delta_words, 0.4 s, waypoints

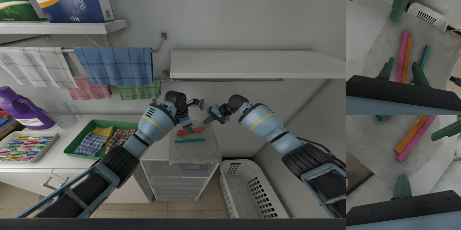R 198 501 480, -55 82 18, -78 -58 26, 0. L 88 473 411, 37 93 7, 21 0 -98, 46. Base. Head 0 43. Camera 1397, 0 68 73, 100 0 0

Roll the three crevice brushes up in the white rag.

R down 2 ccw 1 L down 23 near 1 ccw 2 close 4 B500500500 E499500
